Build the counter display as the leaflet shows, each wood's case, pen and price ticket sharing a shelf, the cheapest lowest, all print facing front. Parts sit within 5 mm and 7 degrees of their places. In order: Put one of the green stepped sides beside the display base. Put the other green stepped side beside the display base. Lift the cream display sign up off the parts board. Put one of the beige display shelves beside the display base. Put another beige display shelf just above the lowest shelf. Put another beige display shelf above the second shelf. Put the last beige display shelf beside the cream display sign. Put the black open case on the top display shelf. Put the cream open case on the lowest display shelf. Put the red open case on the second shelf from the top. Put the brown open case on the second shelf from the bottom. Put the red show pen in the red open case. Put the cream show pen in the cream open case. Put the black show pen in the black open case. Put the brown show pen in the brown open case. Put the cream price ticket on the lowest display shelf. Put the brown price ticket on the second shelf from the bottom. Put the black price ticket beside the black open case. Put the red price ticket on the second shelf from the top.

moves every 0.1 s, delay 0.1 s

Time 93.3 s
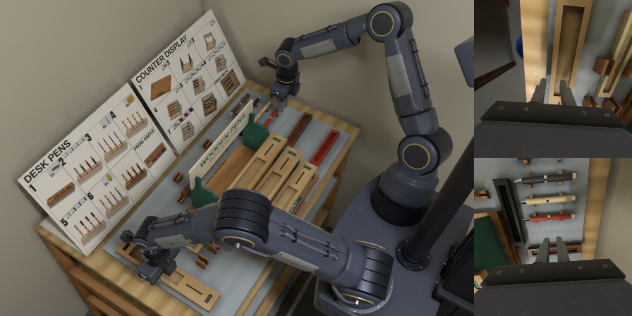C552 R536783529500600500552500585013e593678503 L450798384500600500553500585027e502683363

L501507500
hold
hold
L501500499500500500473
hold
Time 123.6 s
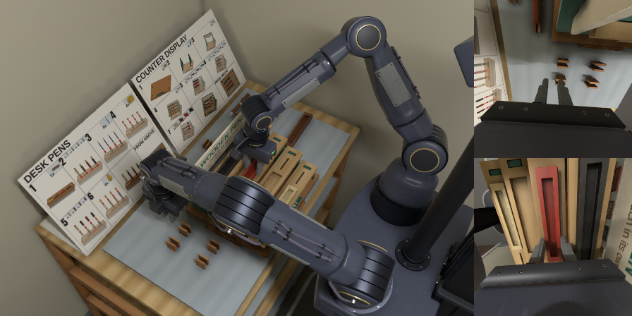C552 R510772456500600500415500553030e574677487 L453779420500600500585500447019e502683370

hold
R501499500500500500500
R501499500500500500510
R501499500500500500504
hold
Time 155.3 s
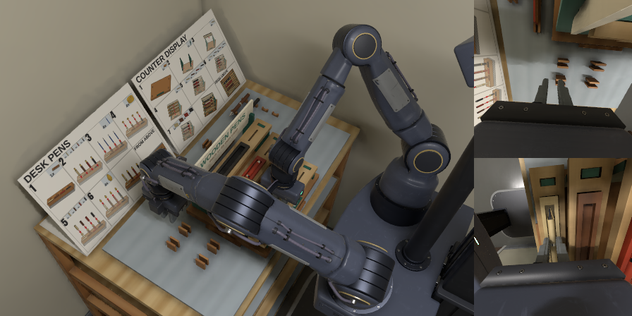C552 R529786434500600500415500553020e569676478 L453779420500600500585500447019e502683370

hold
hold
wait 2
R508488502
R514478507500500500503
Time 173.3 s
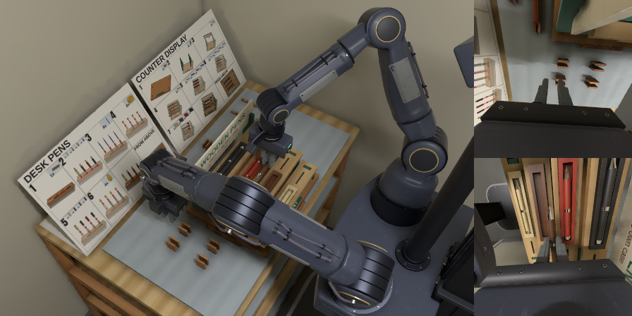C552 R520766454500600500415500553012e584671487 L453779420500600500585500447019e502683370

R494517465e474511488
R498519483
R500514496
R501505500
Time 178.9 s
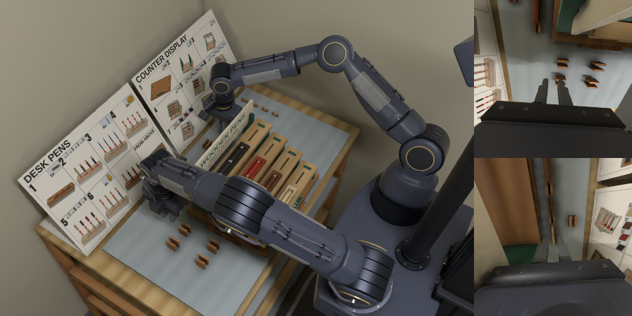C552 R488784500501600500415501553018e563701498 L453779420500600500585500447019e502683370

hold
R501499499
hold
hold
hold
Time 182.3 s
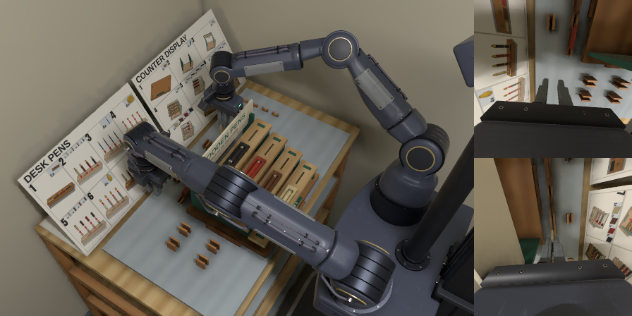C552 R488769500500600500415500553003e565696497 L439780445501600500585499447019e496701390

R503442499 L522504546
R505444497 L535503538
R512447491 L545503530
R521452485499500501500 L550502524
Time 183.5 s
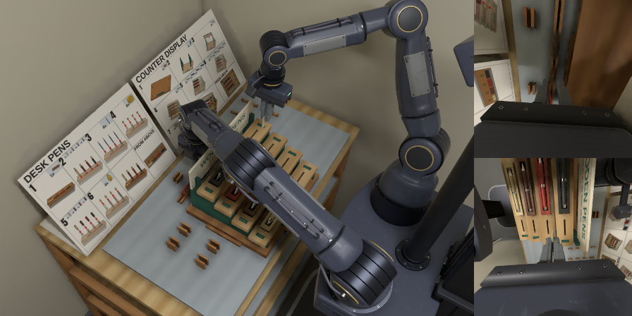C552 R521743477496600494415500553003e597668493 L470789471500600500585500447019e506700407

R543523469497500502500
R539527471
R535536475498500501500
R529543479498500501500
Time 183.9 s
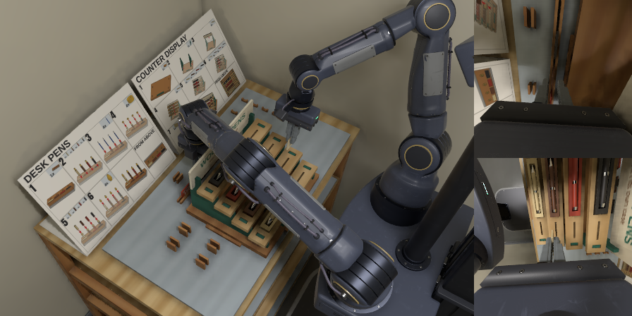C552 R538753465494599491415500553003e610663489 L470789471500600500585500447019e506701407

R521548486
R513548491499500500500
R506541495
R502529497
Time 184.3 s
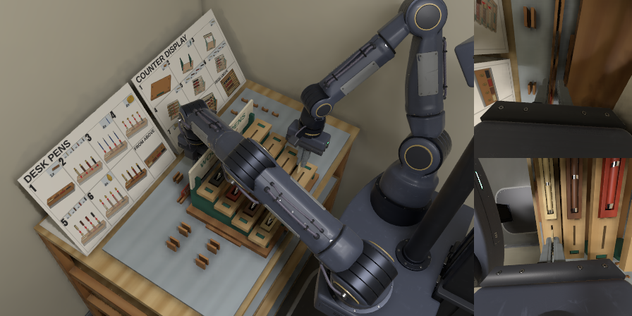C552 R545773460494599489415500553003e607665491 L470789471500600500585500447019e506701407

R501515499
R501504499
hold
hold
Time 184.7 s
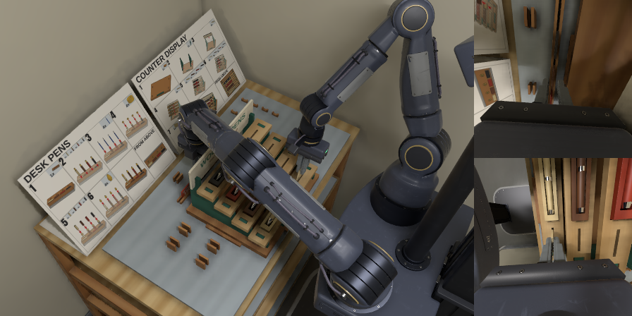C552 R546778460493599489415500553003e601667492 L470789471500600500585500447019e506700407

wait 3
R500499499 L500499498
hold
R500500499
hold
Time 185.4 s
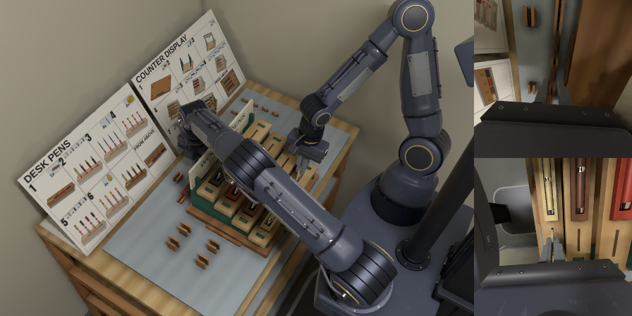C552 R545778460493599489415500553003e601667492 L470789471500600500585500447019e506700407

hold
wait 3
R501503499499500501500 L501510499
R501506499 L502519499
R501508499 L502522499
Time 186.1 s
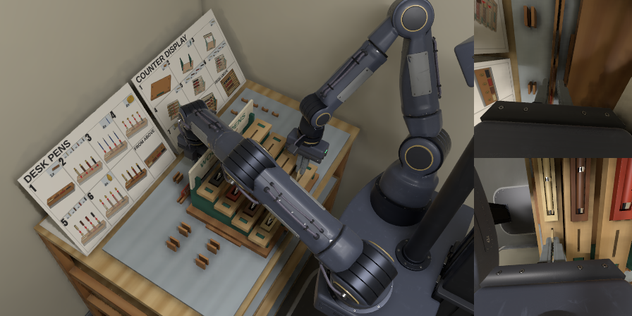C552 R545779460493599488415500553003e601667493 L470790471500600500585500447019e505701407

R500507499 L501517499
R501504500 L500509499
R501503501501500500500
R501506499507500496500e483503496
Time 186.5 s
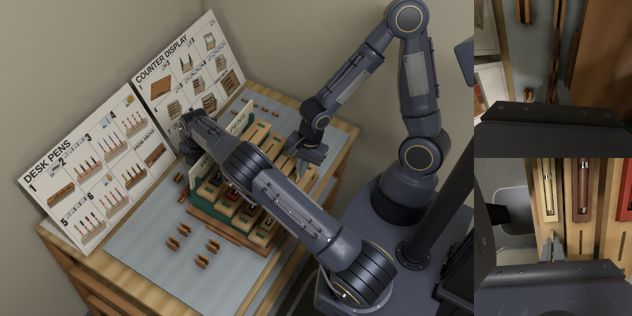C552 R545782460493599488415500553003e599668493 L470797471500600500585500447019e505705408

R499509496512500493500
R498507496511500494500
R499502498505500497500
R501500500
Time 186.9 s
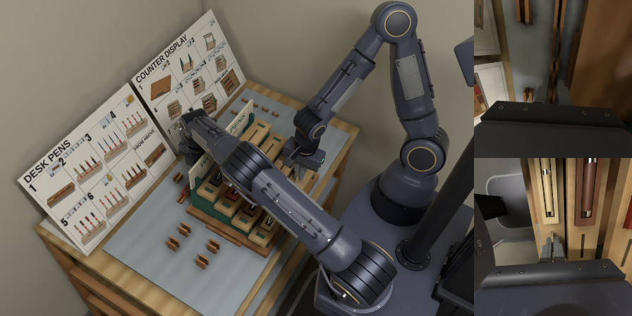C552 R545785459499600500415500553003e590669490 L470797471500600500585500447019e505705408

hold
hold
hold
R501500498
hold
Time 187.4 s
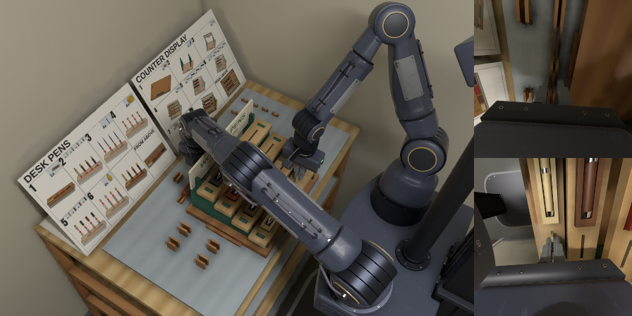C552 R545785460500600500415500553003e590669490 L470797471500600500585500447019e505704408

hold
hold
R501500499499500500511 L501500499500500500482
hold
R501500499500500500500
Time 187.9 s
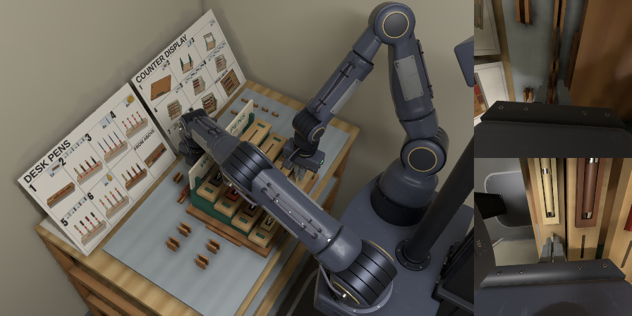C552 R545785459500600500415500553003e590669490 L470797471500600500585500447019e505705408

hold
hold
hold
hold
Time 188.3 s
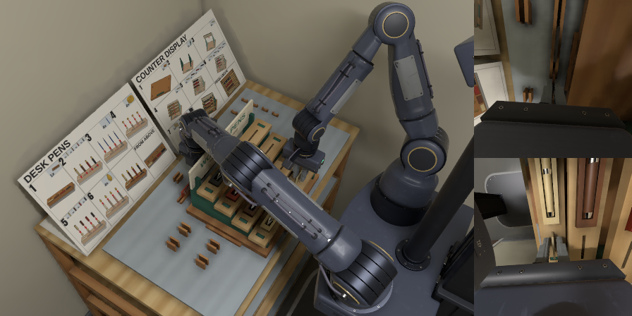C552 R545785459500600500415500553014e590669490 L470797471500600500585500447003e505705408

hold
R501486499 L501488500
R501473501 L501476500
R501459508 L501460499
R502456519 L501450499
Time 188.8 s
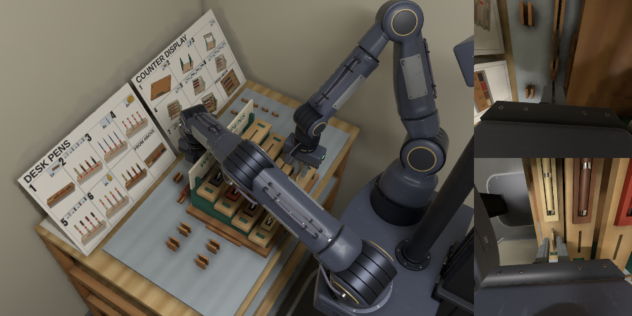C552 R545778460500600500415500553014e594667489 L470791471500600500585500447003e505702408

R504469535 L500443499
R505491548500500500503 L501442500
R505507556 L500441500
R505515557 L501441499
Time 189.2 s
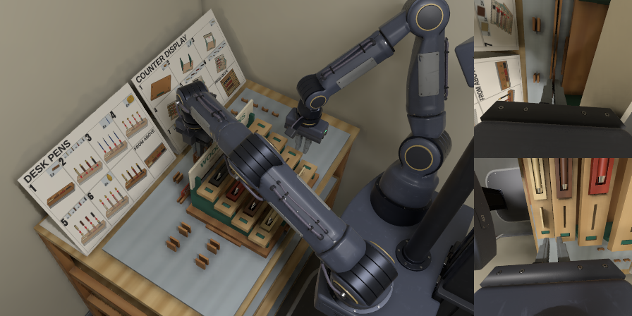C552 R546769475499600500415500553014e608664490 L470768471500600501585500447003e509693405

R505518556 L503442499
R505519556 L506441499
R505518556 L517446498
R505517555 L530454497501500499500
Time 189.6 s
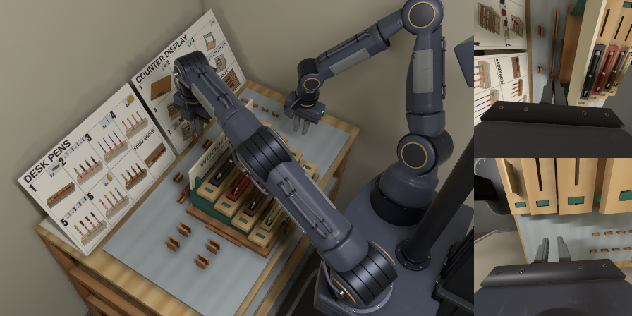C552 R548776498500600499415500553017e610668496 L472745471500600501585500447003e513687404

R505518555 L544469496502500499500
R504518549 L553487496503500498500
R503521534 L558502496503500498500
R501521514 L557510496503500497500e512481480
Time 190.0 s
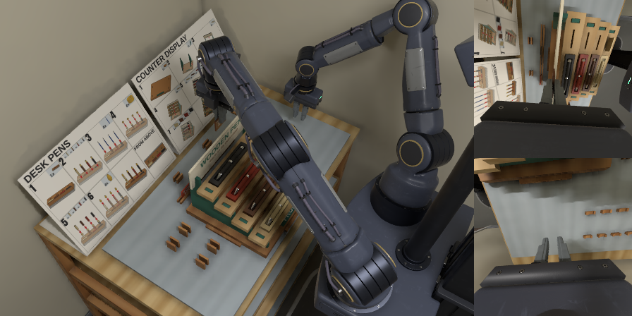C552 R549784520500600499415500553017e609675505 L490735470501600504585501447003e520676397

R500514502 L557514495503500497500e511485483
L558516495503500498500e511486486
L557519495503500498500e512488491
L554524496502500498500
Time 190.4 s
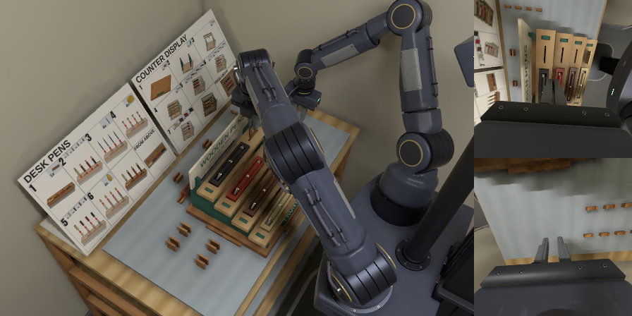C552 R549789522500600500415500553017e607678508 L513741469504600508585501447003e526668390

L547533497502500498500
L539540497502500498500
L527546497
R500499499 L518550498501500499500
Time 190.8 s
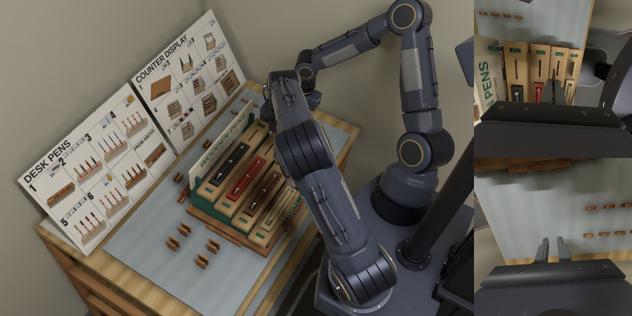C552 R549789522500600500415500553017e607678508 L531755468506599510585500447003e529666390

L508543498
L502530498
L500515498
L500504499
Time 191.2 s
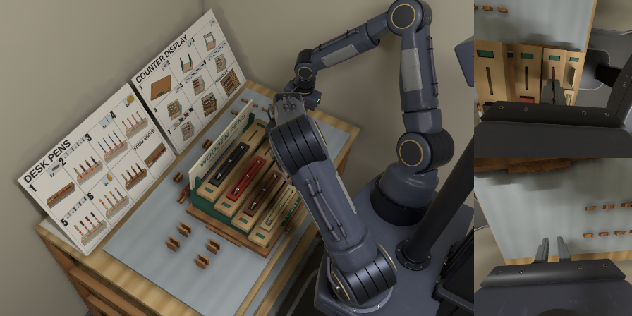C552 R549789522500600500415500553017e607678508 L534771468507599511585500447003e528670396

hold
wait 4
L501503498501501500500
L501506498502501499500
L501507498502500499500
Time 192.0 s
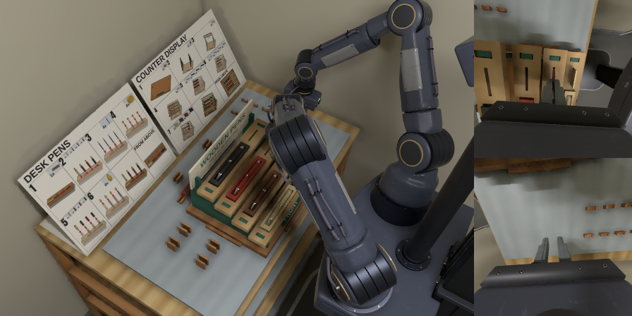C552 R549789522500600500415500553017e607678508 L534772468507599511585500447003e528670397

L500506499
L499505498
L499504497499500501500
L500508499493500504500
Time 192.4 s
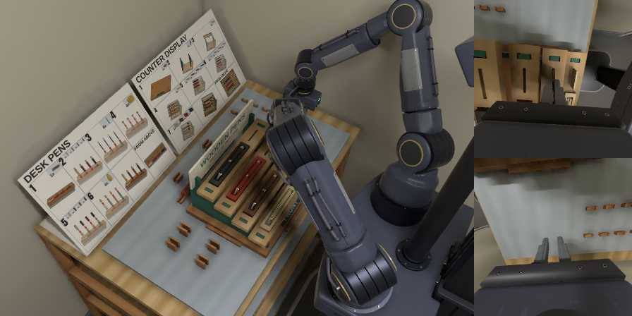C552 R549789522500600500415500553017e607678508 L534774468508599512585500447003e527671397

L501512500488500508500
L501512500490500507500
hold
hold
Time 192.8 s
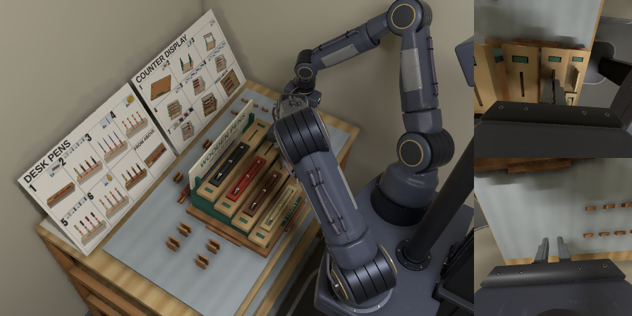C552 R549789522500600500415500553017e607678508 L535778469500600500585500447003e531673405

hold
hold
hold
L500499499500500500511
hold
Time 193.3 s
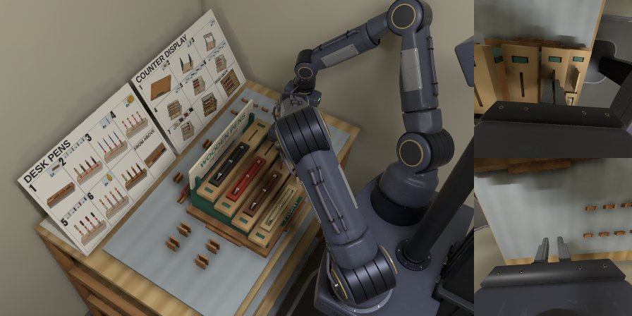C552 R549789522500600500415500553017e607678508 L535778469500600500585500447003e531673405

hold
hold
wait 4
R490495494 L498488498
R479491490 L493476496
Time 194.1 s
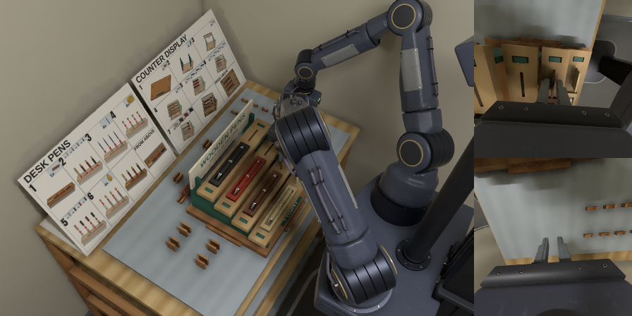C552 R549789522500600500415500553017e607678508 L534777469500600500585500447014e531673405

R463489490 L481466492
R454491495 L469463487
R447495502e465523507 L462463481
R446498507 L462467474
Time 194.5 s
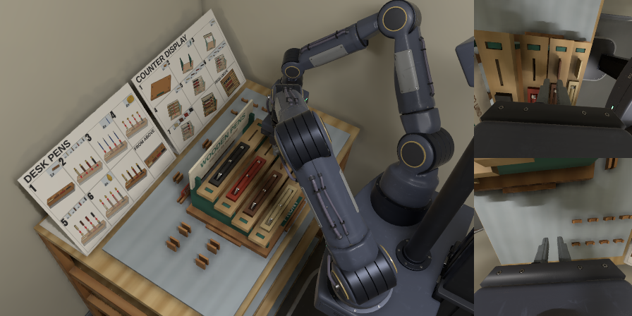C552 R536785519500600500415500553017e599681508 L527766466500600500585500447014e530669397

R445499510 L464474464
R445498508 L467483456500500500503
R446499504 L472494450
R446499498 L474501448
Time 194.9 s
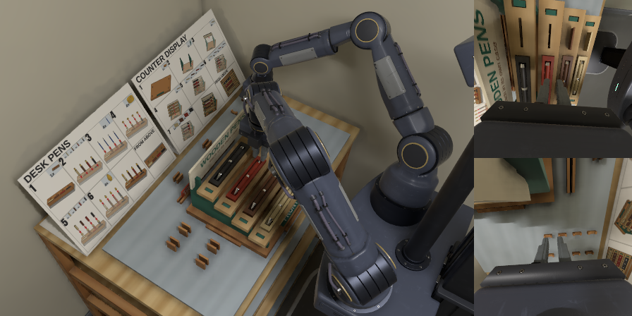C552 R514785523500600500415500553017e583692509 L513755453500600501585500447014e527665382

R448499488 L473506450
R450498478 L467507453
R458498467 L460507461
R466498458 L453506470
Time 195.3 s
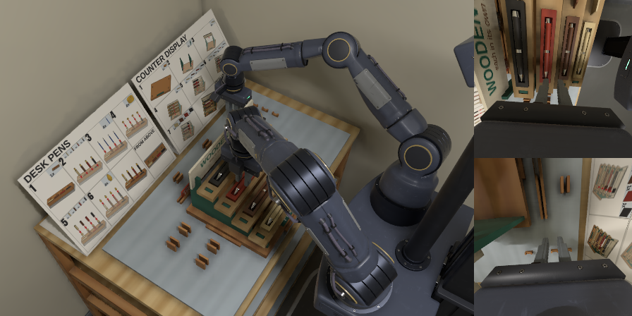C552 R493785519500600500415500553017e566703503 L501757433500600501585500447017e527662368

R476498452 L448505482
R484498449500500500500 L446505492
R490498447 L444504502
R494500451 L445504509
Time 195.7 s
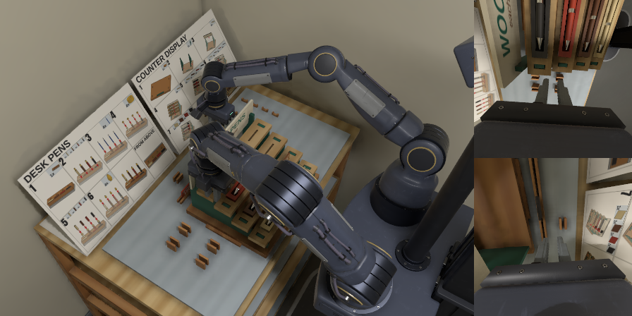C552 R481784500500600500415500553017e557705493 L480759424501600501585500447017e520666366

R497508467 L446508513
R500515485 L449514514
R501513497 L455526513
L464537511
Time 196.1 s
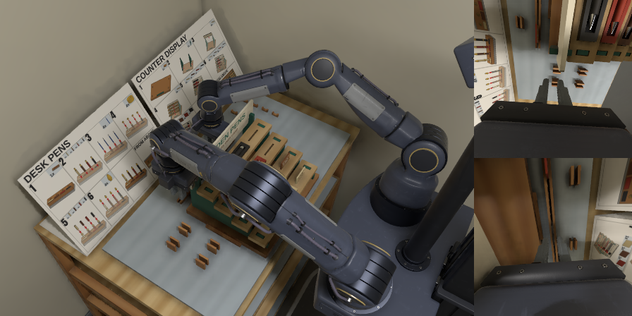C552 R479787486500600500415500553017e554704488 L457763428501600500585500447017e508677374

L476546507
L486550504
L495542502
L499529501
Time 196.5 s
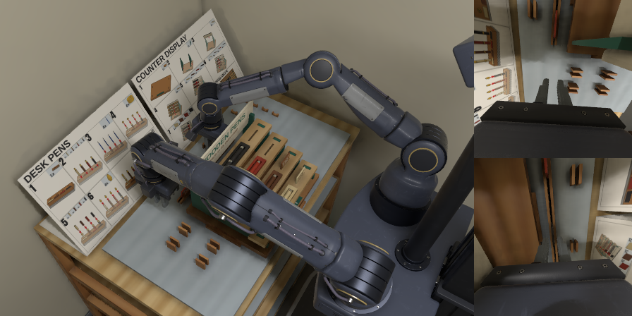C552 R479789486500600500415500553017e554704488 L446781431501600500585499447017e499691382

L502514500
L502505500
hold
hold
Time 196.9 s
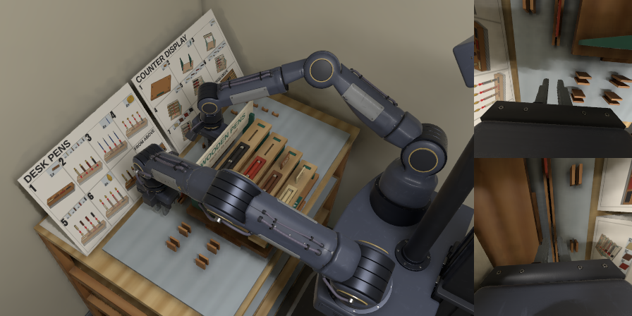C552 R479788486500600500415500553017e554704488 L445789432500600500585500447017e497695383

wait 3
R502499501 L502499500
hold
hold
L501498500
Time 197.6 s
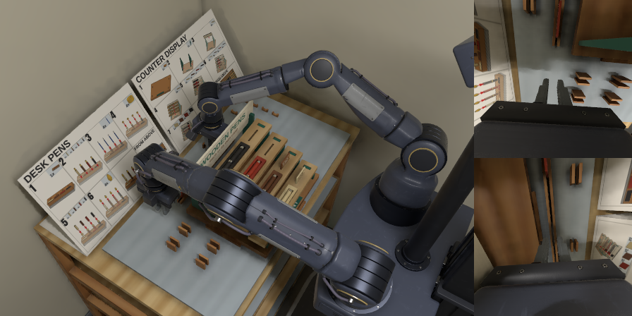C552 R480788486500600500415500553017e554704488 L446789432500600500585500447017e497695383

hold
L501499500
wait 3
R501509499e498509503
R501519499
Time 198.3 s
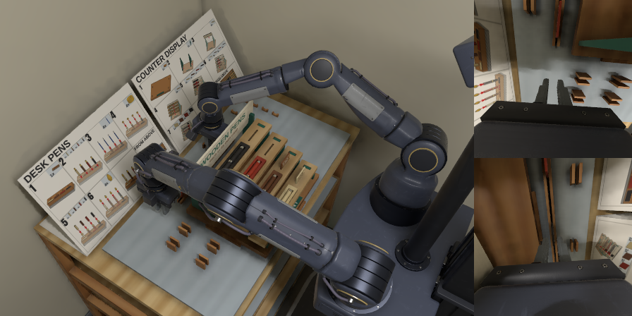C552 R480788486500600500415500553017e554704488 L446789432500600500585500447017e497695383

R502523500
R501517500
R501509499
hold
